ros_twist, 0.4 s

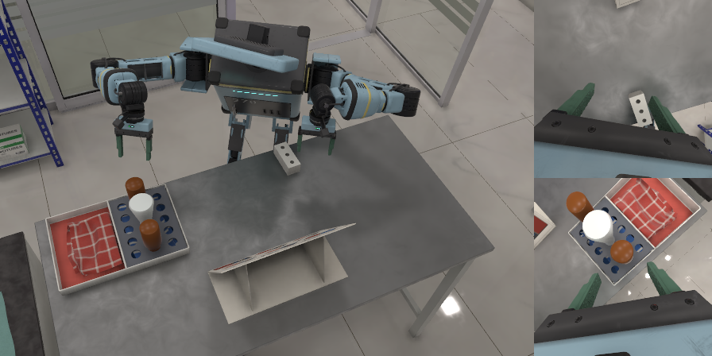R 550 -349 1084, 44 0 -90, -1 -100 0, 82. L 398 235 1042, 18 0 -98, 0 -100 0, 95. Base. Camera 1581 162 2361, -62 -4 -79, -12 99 4

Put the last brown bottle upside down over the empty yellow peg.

finished: true
